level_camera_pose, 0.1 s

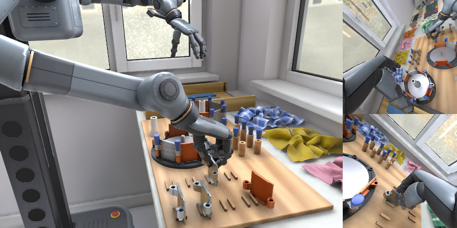R 87 302 499, 8 100 1, 98 -8 21, 0, tips 17 40 122, 24 53 124, 6 53 124, -13 41 64. L 51 93 923, 1 100 0, -81 1 59, 96, tips 17 13 122, 29 -106 123, 6 -107 125, -18 -107 121. Base. Camera 368, -1 34 94, 100 4 0
R522576375508600501598492521000t500500500i500500500m500500500r500500500 L513523481501600500419501559096t500500500i500500500m500500500r500500500 B500500500

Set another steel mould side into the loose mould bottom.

R522572375t505534481i498480490m500483490r500500497
